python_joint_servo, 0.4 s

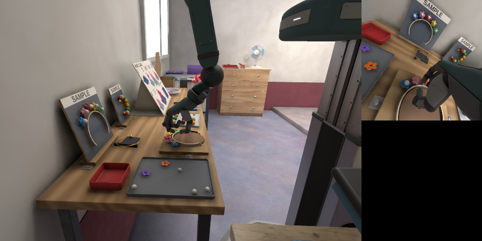R joints -1 74 120 -49 13, 456 28 44, -2 14 -99, 98 -17 -5, 8, tips 17 30 106, 18 62 107, 6 44 74. Torso joints 864. Base. Camera 340 659 327, 15 -93 -34, -99 -17 1
arm.servo_j([-0.014, 1.287, 2.098, -0.854, 0.233])
arm.gripper.move(0.008)
arm.move_thumb(0.017, 0.030, 0.106)
arm.move_index(0.018, 0.062, 0.107)
arm.move_middle(0.006, 0.044, 0.074)
torso.move(0.864)
base.move(0.000, 0.000, 0.000)

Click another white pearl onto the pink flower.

arm.servo_j([-0.160, 1.296, 2.111, -0.907, 0.087])
arm.gripper.move(0.007)
arm.move_index(0.018, 0.063, 0.107)
arm.move_middle(0.006, 0.044, 0.075)
